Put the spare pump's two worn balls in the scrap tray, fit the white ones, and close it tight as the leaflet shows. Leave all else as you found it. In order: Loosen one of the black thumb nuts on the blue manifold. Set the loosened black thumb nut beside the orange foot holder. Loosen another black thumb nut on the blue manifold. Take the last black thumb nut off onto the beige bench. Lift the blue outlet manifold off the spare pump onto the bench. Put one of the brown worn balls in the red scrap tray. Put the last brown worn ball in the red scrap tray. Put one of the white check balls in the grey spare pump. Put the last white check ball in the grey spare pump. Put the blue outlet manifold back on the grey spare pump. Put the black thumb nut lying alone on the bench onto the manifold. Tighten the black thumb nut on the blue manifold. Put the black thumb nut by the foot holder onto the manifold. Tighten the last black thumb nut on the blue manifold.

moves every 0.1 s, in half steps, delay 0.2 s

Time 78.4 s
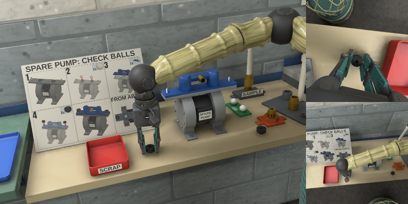C527 R489644465500600500400500495028e601567503

R500502500500498500517
hold
hold
hold
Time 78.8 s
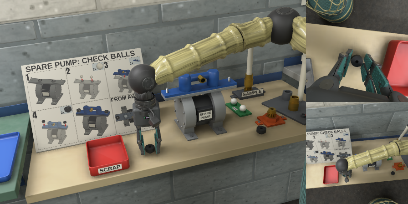C527 R489645465500600500400500494046e601567503

R502484501500502500500
R502460501
R508434502500510500518
R517416506500524500500
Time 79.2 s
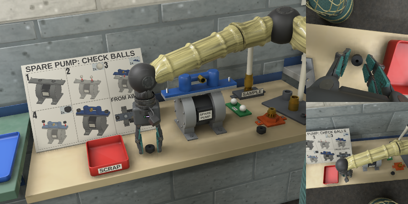C527 R489641465500600500400500495046e601565503

R526408511501536498500
R532410512501542498500
R534414513500544500500
R533416515500546500500
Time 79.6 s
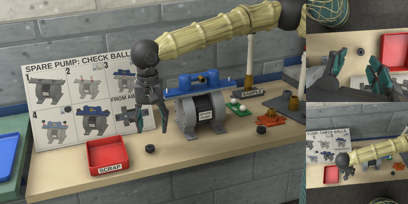C527 R495622467500600500402500519064e608553502

R537418518501544498500
R540420521501544498500
R545426526500544500500
R549436535498544499500
